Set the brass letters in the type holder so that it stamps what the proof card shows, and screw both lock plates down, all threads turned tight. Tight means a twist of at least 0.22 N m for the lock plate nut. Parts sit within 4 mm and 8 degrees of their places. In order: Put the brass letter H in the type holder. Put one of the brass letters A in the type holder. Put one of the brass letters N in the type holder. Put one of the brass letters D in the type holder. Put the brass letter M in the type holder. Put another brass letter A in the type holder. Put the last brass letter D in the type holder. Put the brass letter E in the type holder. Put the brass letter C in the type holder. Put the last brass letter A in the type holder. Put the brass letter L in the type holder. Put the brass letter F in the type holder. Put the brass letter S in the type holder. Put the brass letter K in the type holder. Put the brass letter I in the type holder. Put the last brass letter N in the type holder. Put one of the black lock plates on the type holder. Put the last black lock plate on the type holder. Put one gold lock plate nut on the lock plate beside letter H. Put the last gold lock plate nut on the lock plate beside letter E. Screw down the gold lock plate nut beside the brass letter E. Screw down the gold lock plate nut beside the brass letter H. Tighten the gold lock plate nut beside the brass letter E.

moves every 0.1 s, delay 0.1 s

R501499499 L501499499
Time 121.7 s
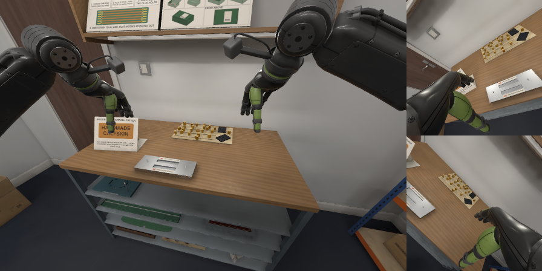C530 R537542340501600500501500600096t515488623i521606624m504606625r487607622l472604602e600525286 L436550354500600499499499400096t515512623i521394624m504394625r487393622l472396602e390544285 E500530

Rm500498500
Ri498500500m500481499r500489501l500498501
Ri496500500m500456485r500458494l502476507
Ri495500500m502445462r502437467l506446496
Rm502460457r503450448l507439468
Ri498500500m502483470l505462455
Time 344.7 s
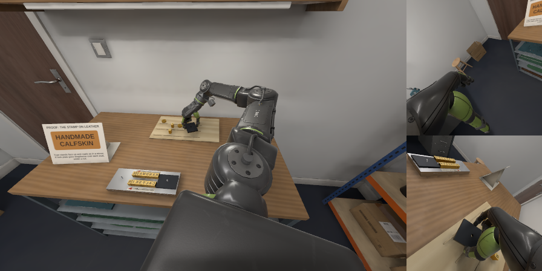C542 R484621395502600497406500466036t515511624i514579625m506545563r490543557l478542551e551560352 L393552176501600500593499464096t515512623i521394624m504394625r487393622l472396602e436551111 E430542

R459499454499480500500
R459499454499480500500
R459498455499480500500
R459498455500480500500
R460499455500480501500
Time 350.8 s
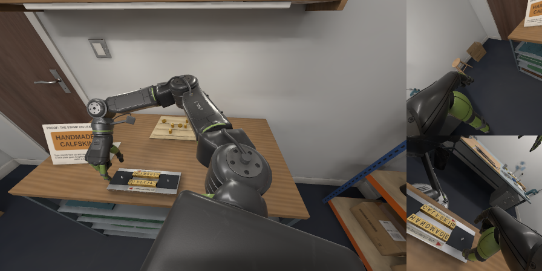C542 R419613325502600500491500400045t515506624i515588625m506543574r490540566l479539559e488552356 L393551176500600500593500464096t515512623i521394624m504394625r487393622l472396602e436551111 E430542

B530523485
B536526482
B542529480
B547533478
B550536476
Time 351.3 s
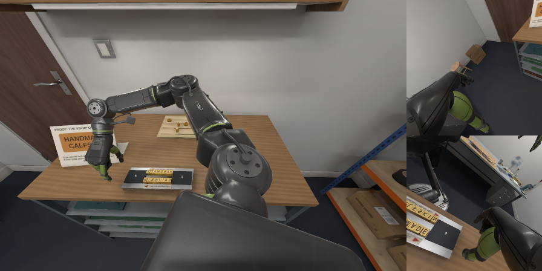C542 R419613325502600500491500400045t515506624i515588625m506543574r490540566l479539559e488552356 L393552176501600500593500464096t515512623i521394624m504394625r487393622l472396602e436551111 E430542

B553538475
B554539474
B556540473
B556540473
B556539473
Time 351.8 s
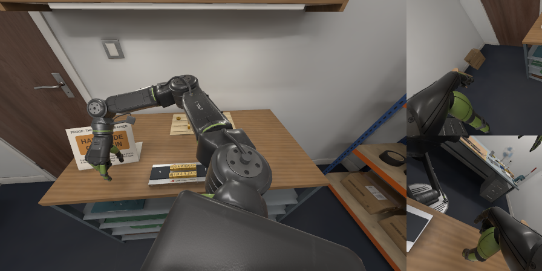C542 R419614325502600500491500400045t515506624i515588625m506543574r490540566l479539559e489552356 L393552176501600500593499464096t515512623i521394624m504394625r487393622l472396602e437551111 E430542

B554538474
B551536475
B548534477
B544531479
B539528481
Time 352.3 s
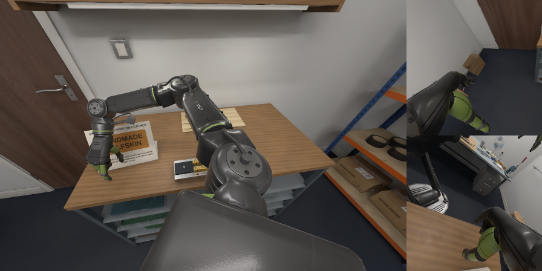C542 R420614325503600500491500400045t515506624i515588625m506543574r490540566l479539559e490552356 L393552176501600500593499464096t515512623i521394624m504394625r487393622l472396602e438551111 E430542

R502499501 B533524484
B527520487
B520515490
B513510493
B506505497
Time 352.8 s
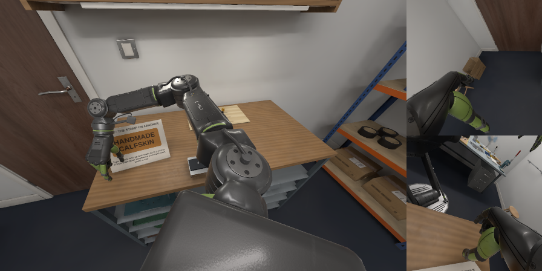C542 R420614325503600500491500400045t515506624i515588625m506543574r490540566l479539559e491552356 L394552176501600500593499464096t515512623i521394624m504394625r487393622l472396602e438551111 E430542

hold
hold
hold
hold
R509500504500505500500t500502500i500497500
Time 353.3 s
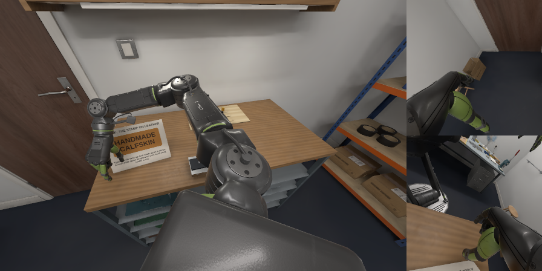C542 R419613325502600500491500400045t515506624i515588625m506543574r490540566l479539559e489552356 L393552176501600500593499464096t515512623i521394624m504394625r487393622l472396602e437551111 E430542

R522501509500511500500t500511500i500494500
R538502517500518500500i500494500
R550503523500524501500t500504500i500494500
R556504525500527501500t500502500i500495500
R556504526499528500500r500500499
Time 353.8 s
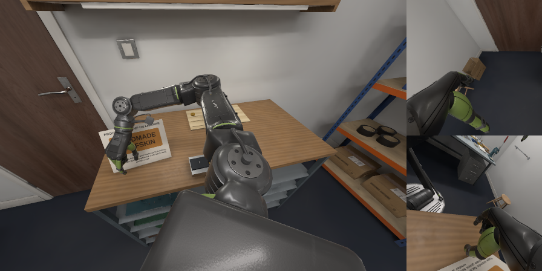C542 R435615331502600500465501406033t515515624i515581625m506543574r490540566l479539559e512553361 L393552176501600500593499464096t515512623i521394624m504394625r487393622l472396602e437551111 E430542

R553504528499529500500t501506500i501494500m500500497r500500497l500500498
R551503530500530500500t500501500i500498500m500500501r499500500l500499500
R549503534500530500500t500505499i500494499m500500499r500500499l500500499e568517472
R548503538500530500500t500498500i500502500m500500502r500500502l500500501e558517469
R544503542500531500500t500498500e547513469
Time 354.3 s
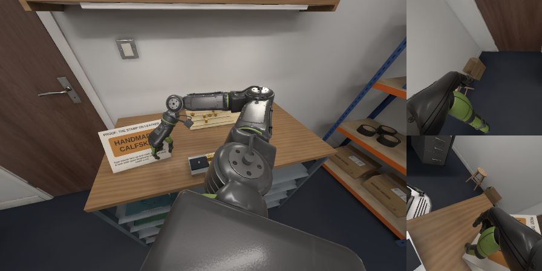C542 R463617347500600499421499439026t515518624i515575625m506543573r490540565l479539559e553561352 L393552176501600500593499464096t515512623i521394624m504394625r487393622l472396602e436551111 E430542

R541502545500532499500e538508471
R537502547500532499500e529505475
R534502549501531499500e520503481
R532501551501531500500e514500486
R529500553501531500500e509498491
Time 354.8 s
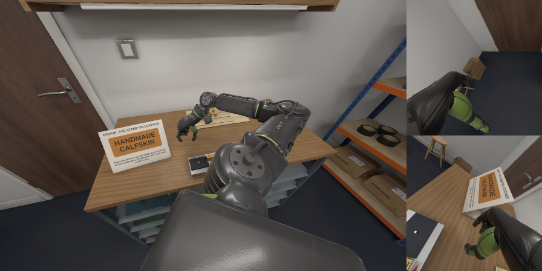C542 R485619372500600499400500495029t515516624i515577625m506543574r490540566l479539559e572566337 L393552176501600500593499464096t515512623i521394624m504394625r487393622l472396602e436551111 E430542

R526500554501531500500e503498497
R524500555500531500500
R522500556500531499500
R519499556501530499500
R518499557501529499500e484495516
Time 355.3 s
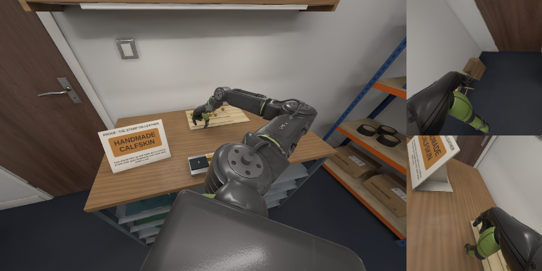C542 R501619401499600499415500552029t515516624i515577625m506543574r490540566l479539559e573564336 L393552176501600500593499464096t515512623i521394624m504394625r487393622l472396602e436551111 E430542

R517499556501529499500
R515500553501528499500
R514500550501526499500
R513502545501524499500 L499500499
R510504540502521499500
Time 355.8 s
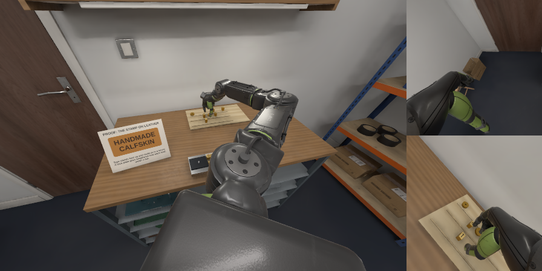C542 R512619431500600499453500589029t515516624i515577625m506543574r490540566l479539559e562560346 L393551176501600500593499464096t515512623i521394624m504394625r487393622l472396602e436551111 E430542

R506508529501515499500
R503512517501509499500
R500510508501504500500
R499506502
R499503499
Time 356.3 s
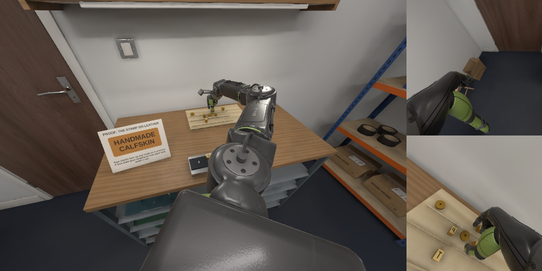C542 R516624444500600500477500597029t515516624i515577625m506543574r490540566l479539559e551559352 L393551176501600500593499464096t515512623i521394624m504394625r487393622l472396602e436551111 E430542

hold
hold
hold
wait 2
R498498499
hold
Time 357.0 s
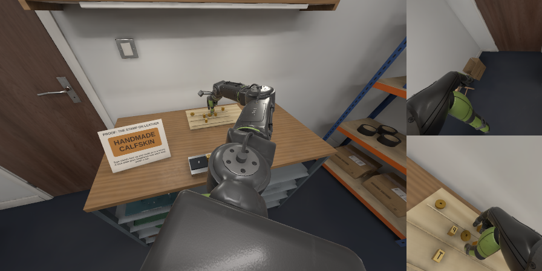C542 R516625445500600501477499597029t515516624i515577625m506543574r490540566l479539559e550559353 L393551176501600500593499464096t515512623i521394624m504394625r487393622l472396602e436551111 E430542

R498498498
hold
R500499499
hold
R499495500500501500500
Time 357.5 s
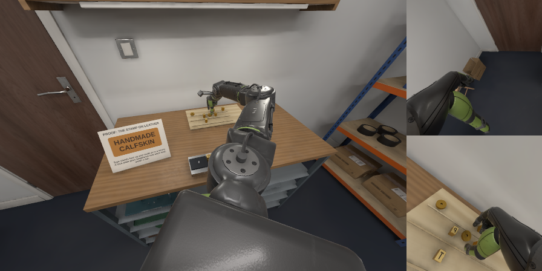C542 R516625444500600501477499597029t515516624i515577625m506543574r490540566l479539559e550559353 L393551176501600500593499464096t515512623i521394624m504394625r487393622l472396602e436551111 E430542

R499489499
R499486499500507500500
R500485499500518500500
R500488499500526500500
R499494499500529500500
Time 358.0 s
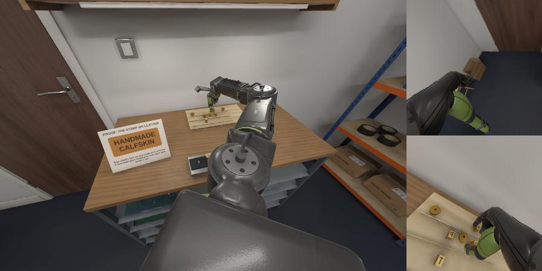C542 R516619444500600501495499600029t515516624i515577625m506543574r490540566l479539559e551558352 L393551176501600500593499464096t515512623i521394624m504394625r487393622l472396602e436551111 E430542

R499504500500525500500
R499513500500517500500
R500515499500510499500
R500510499
R499505499
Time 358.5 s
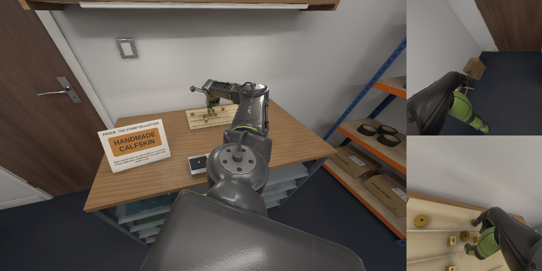C542 R516624444501600501529499596029t515516624i515577625m506543574r490540566l479539559e546558355 L393551176501600500593499464096t515512623i521394624m504394625r487393622l472396602e436551111 E430542

hold
hold
hold
R499505500499500500500t500503500i500498500
R499512501t501512499i501489499m500500498r500500498l500500499
R498512501499501500500t500505500i500496500m500500499r500500499l501500500
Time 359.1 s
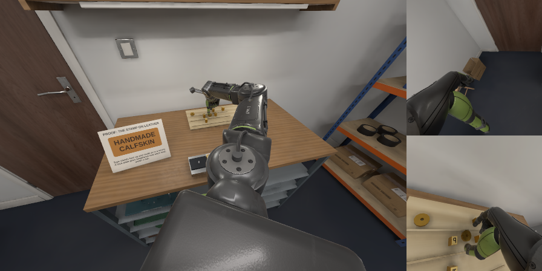C542 R516626445501600500529499596029t515517624i515577625m506543574r490540566l479539559e544558355 L393551176501600500593499464096t515512623i521394624m504394625r487393622l472396602e436551111 E430542

R498509500t501514498i501487498m500500498r500501498l500500499
R500504501500500500500t499497501i499503501m500500501r500500501l500500501
R501500504
R501499505t499492501
R502499506
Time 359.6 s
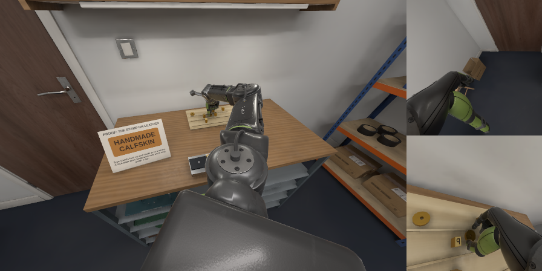C542 R516630446501600499529500596019t515524624i515571626m506543574r490540566l478539559e541559357 L393551176501600500593499464096t515512623i521394624m504394625r487393622l472396602e436551111 E430542

R502498506
R501498505
R501499503t501503500
Rt501505499
R500497498
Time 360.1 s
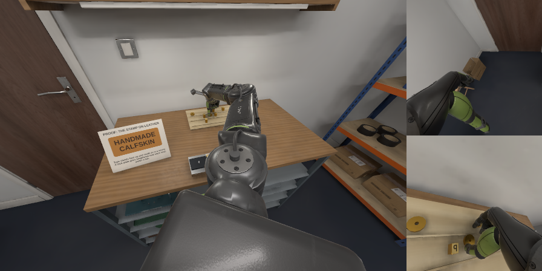C542 R516630449500600499530501596027t514516625i515573626m506543574r490540566l478539560e538560358 L393551176501600500593499464096t515512623i521394624m504394625r487393622l472396602e436551111 E430542

R499496497t501506499
R499496498
Rt500501500
Rt500499501
hold
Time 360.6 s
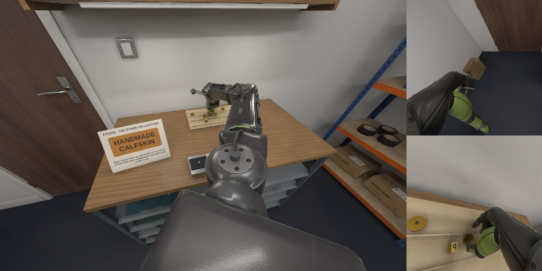C542 R516629448501600499530500596022t515522624i515573626m506543574r490540566l478539560e539559357 L393551176501600500593499464096t515512623i521394624m504394625r487393622l472396602e436551111 E430542

R499499498
R499501493
R499503489
R500502494
R502500501
R501499505
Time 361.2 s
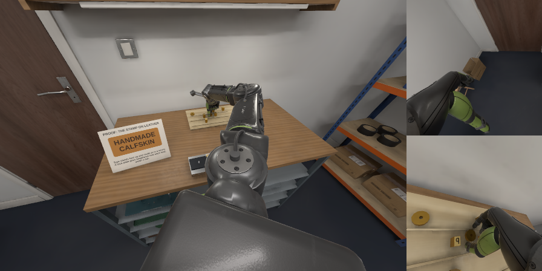C542 R516630446500600500530500596022t515521625i515573626m506543574r490540566l478539560e541559356 L393551176501600500593499464096t515512623i521394624m504394625r487393622l472396602e436551111 E430542

R501498506
R501498506
R501499505t500502499
R501499503t500504499
Rt500506499
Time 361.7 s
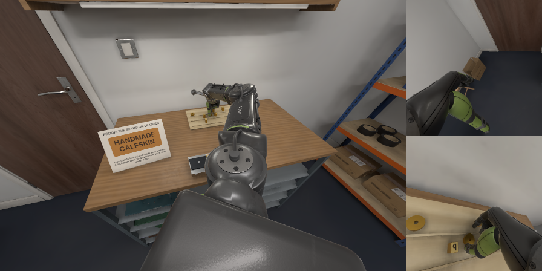C542 R517630449500600499529501596027t515516625i515573626m506543574r490540566l478539560e538560358 L393551176501600500593499464096t515512623i521394624m504394625r487393622l472396602e436551111 E430542

R500498499t500507499
R500496497
Rt500505499
Rt500501500
R499498499t500498501
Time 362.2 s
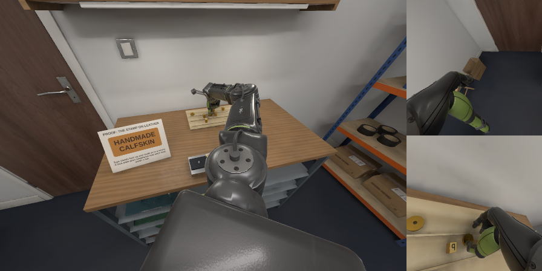C542 R517629448500600499530500596020t515523624i515573626m506543574r490540566l478539560e539559357 L393551176501600500593499464096t515512623i521394624m504394625r487393622l472396602e436551111 E430542

hold
R499499498
R498501493
R497502489
R498501494
R501499501
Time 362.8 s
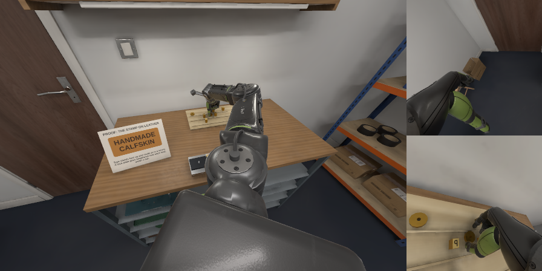C542 R516630446501600500529500596022t515521625i515573626m506543574r490540566l478539560e541559356 L393551176501600500593499464096t515512623i521394624m504394625r487393622l472396602e436551111 E430542

R501499505
R501499506
R501499506
R501499505
R501499503t501504499
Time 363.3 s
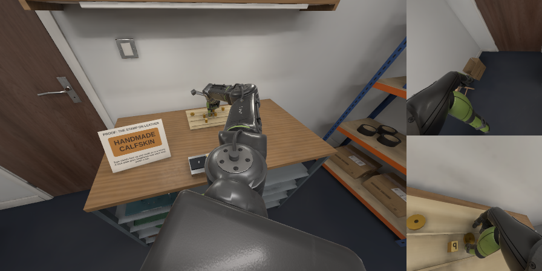C542 R517630448500600499529501596026t514517625i515573626m506543574r490540566l478539560e538560357 L393551176501600500593499464096t515512623i521394624m504394625r487393622l472396602e436551111 E430542

Rt501506499
R500498499
R500496497t501506499
hold
hold
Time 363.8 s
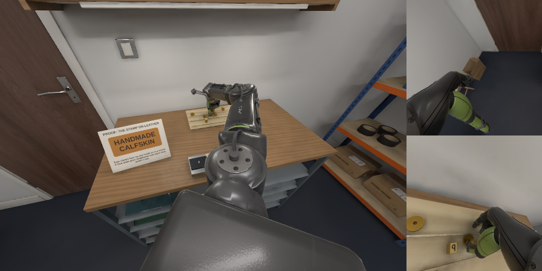C542 R517630448501600499529501596022t515522624i515573626m506543574r490540566l478539560e539559357 L393551176501600500593499464096t515512623i521394624m504394625r487393622l472396602e436551111 E430542

R499498499t500499501
Rt500498501
R499498498
R498499494501500500500t500499500
R497500491
R498503493
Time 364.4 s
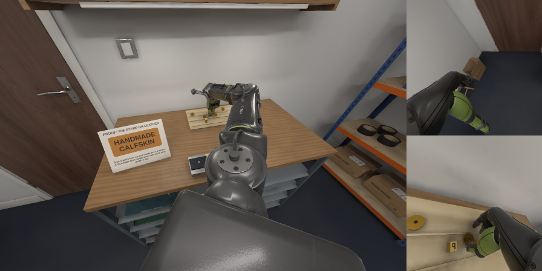C542 R517629447501600500530500596022t515522625i515573626m506543574r490540566l478539560e540559357 L393551176501600500593499464096t515512623i521394624m504394625r487393622l472396602e436551111 E430542

R499505497
R499504499
R500502500
R500501499
hold
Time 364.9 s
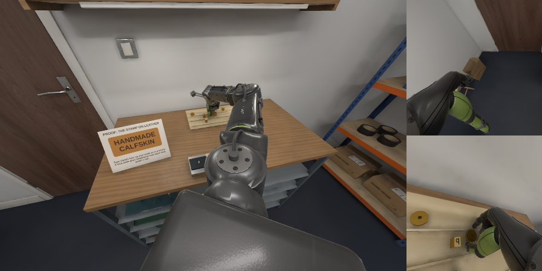C542 R516631446500600501529499596022t515521624i515572626m506543574r490540566l478539560e541559357 L393551176501600500593499464096t515512623i521394624m504394625r487393622l472396602e436551111 E430542

hold
Rt500499500i500500499
R500501499500500499500t500505500i500494500
R500500499501500499500i500495500
R500500499502500499500i500495500
R501501500502500499500t500505500i500500499
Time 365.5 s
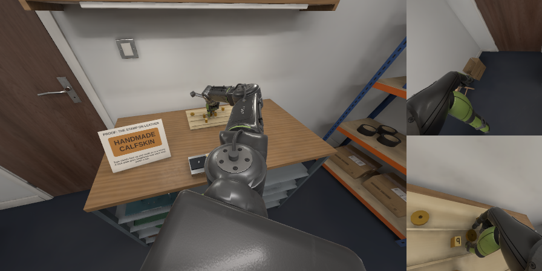C542 R516631446501600501529499596018t515523624i515570626m506543574r490540566l478539560e541559357 L393551176501600500593499464096t515512623i521394624m504394625r487393622l472396602e436551111 E430542

Rt500503499i500496499
Rt501507498i501492498m500500498r500501498l501500498
Rt500509498i501491499m500500497r500500497
Rm500500497r500500497l501500497
Rm500500497r500500497
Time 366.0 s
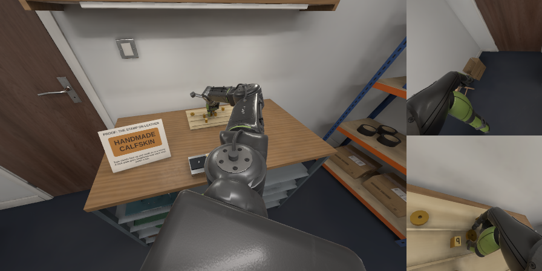C542 R516631446502600503529497596015t515525624i516567625m506543572r490540564l479539558e542559357 L393551176501600500593499464096t515512623i521394624m504394625r487393622l472396602e436551111 E430542

R500501499m500500497r500500497l501500497
Rm500500497r500500497
hold
Ri501492498m500500497r500500497l500500498
Rt501508498i501491497m500500497l500500498
